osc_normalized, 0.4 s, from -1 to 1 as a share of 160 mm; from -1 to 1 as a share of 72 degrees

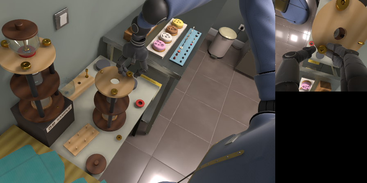R 670 -71 1097, 0 0 -100, 88 48 0, 32, tips 0 -28 177, 15 27 178, -15 27 179. Camera 298 517 1816, 29 -56 -77, -75 -64 18

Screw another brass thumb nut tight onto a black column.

[0.008, -0.010, 0.000, 0.001, -0.002, 0.574, 0.57, 0.000, 0.000, 0.000, 0.000, 0.000, 0.000, 0.000, 0.000, 0.000]
